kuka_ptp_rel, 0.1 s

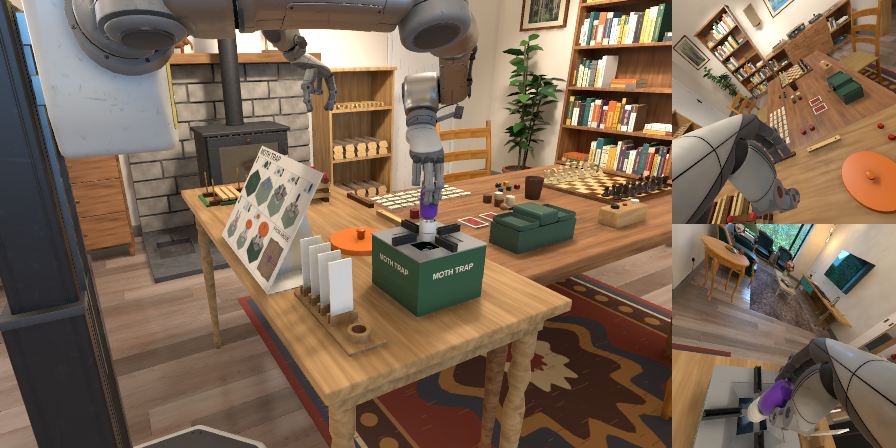R joints 87 30 -100 65 -84 102 -10, 609 -143 225, 0 0 -100, -49 -87 0, 31, tips 14 24 134, 26 71 136, 7 72 135, -11 44 63. L joints 80 84 -73 122 -116 74 -103, 555 298 382, 0 0 -100, -97 -26 0, 47, tips 13 -19 134, 25 -82 135, 6 -82 135, -11 -44 71. Torso joints 845. Base. Camera 53 -857 487, 40 85 -34, 90 -43 -2

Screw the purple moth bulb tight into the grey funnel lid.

R: PTP_REL {A1 -1.67, A2 0.14, A3 1.60, A4 -3.49, A5 4.24, A6 0.67, A7 7.86}
R: GRIP(16.8)
L: GRIP(47.2)
